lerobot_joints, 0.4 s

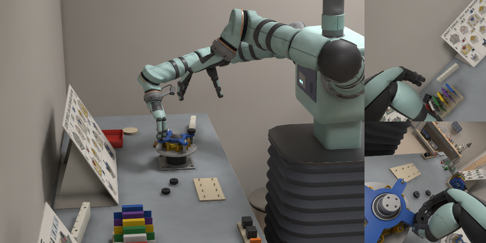R joints 58 55 -59 73 137 -83 -55, 505 -234 117, 0 -1 -100, -12 99 -1, 20, tips 14 24 104, 19 57 105, 4 56 104. L joints 100 88 -70 126 110 -91 91, 436 239 405, 0 0 -100, -100 0 0, 81, tips 13 10 103, 18 -89 104, 3 -90 105. Torso joints 306. Base. Camera 646 1688 859, -11 -94 -34, -99 11 0
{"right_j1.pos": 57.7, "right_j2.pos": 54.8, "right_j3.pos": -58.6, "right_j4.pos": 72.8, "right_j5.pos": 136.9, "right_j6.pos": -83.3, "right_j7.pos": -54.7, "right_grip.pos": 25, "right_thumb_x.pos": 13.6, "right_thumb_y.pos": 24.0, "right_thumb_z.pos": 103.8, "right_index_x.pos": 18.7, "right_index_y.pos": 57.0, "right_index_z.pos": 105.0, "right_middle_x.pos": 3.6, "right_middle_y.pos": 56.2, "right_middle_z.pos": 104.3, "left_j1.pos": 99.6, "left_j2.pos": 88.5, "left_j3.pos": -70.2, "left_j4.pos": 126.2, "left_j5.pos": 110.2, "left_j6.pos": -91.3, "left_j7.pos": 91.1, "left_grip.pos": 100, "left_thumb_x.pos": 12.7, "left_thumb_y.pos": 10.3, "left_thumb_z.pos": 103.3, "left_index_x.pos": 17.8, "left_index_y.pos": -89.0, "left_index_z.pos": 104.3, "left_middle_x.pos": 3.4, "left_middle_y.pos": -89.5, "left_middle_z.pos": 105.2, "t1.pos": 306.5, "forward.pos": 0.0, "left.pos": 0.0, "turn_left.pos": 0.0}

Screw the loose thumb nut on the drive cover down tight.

{"right_j1.pos": 54.6, "right_j2.pos": 67.0, "right_j3.pos": -65.1, "right_j4.pos": 96.9, "right_j5.pos": 96.6, "right_j6.pos": -45.1, "right_j7.pos": 0.5, "right_grip.pos": 5, "right_thumb_x.pos": 16.7, "right_thumb_y.pos": 52.0, "right_thumb_z.pos": 91.8, "right_index_x.pos": 16.4, "right_index_y.pos": 35.0, "right_index_z.pos": 97.0, "right_middle_x.pos": 3.5, "right_middle_y.pos": 46.1, "right_middle_z.pos": 101.3, "left_j1.pos": 99.6, "left_j2.pos": 88.1, "left_j3.pos": -70.3, "left_j4.pos": 125.9, "left_j5.pos": 110.1, "left_j6.pos": -91.4, "left_j7.pos": 91.1, "left_grip.pos": 100, "left_thumb_x.pos": 12.7, "left_thumb_y.pos": 10.3, "left_thumb_z.pos": 103.3, "left_index_x.pos": 17.8, "left_index_y.pos": -89.0, "left_index_z.pos": 104.3, "left_middle_x.pos": 3.4, "left_middle_y.pos": -89.5, "left_middle_z.pos": 105.2, "t1.pos": 306.5, "forward.pos": 0.0, "left.pos": -0.1, "turn_left.pos": 0.0}
